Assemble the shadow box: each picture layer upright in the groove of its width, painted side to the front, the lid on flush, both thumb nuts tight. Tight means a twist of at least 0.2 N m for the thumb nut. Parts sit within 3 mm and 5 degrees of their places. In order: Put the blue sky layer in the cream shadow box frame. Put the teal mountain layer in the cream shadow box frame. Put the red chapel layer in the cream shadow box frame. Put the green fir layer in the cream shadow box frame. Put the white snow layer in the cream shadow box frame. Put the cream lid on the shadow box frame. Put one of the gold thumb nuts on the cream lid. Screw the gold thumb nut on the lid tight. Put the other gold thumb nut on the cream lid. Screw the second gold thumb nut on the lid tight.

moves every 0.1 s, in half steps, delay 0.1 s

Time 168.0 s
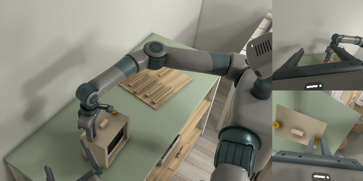C544 R463763445500600500461500408026e529688500 L452705385455511588579459546128e548733284

R504498501500634500500
R504498501498634499500e501486490
R504498501498634499500
R504498501500632500500
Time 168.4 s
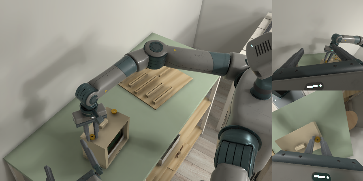C544 R463763445500600500403500474026e529686499 L452705385455511588579459546128e547733284

R503498503500632500500
R504498501500632500500
R504498501500634500500
R506498502500634500500
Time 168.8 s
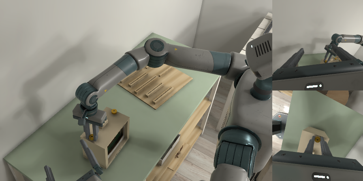C544 R463764445500600500409500542026e529684499 L452705385455511588579459546128e547733284

R506498502500634500500
R506498502498632499500
R506498502498632499500
R506498502498634499500
